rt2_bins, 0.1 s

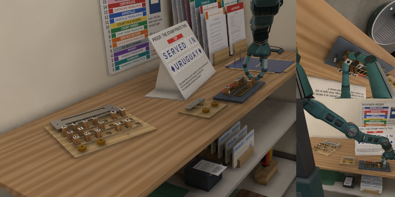R 323 -509 46, 14 9 -99, -6 99 9, 87, tips 0 -122 127, 15 9 151, -14 8 150. Base. Camera -237 947 519, 59 -74 -34, -80 -60 -8

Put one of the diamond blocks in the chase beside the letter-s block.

0 128 128 127 126 129 128 131 128 128 128 128 128 128 128 128 128 128 128 128
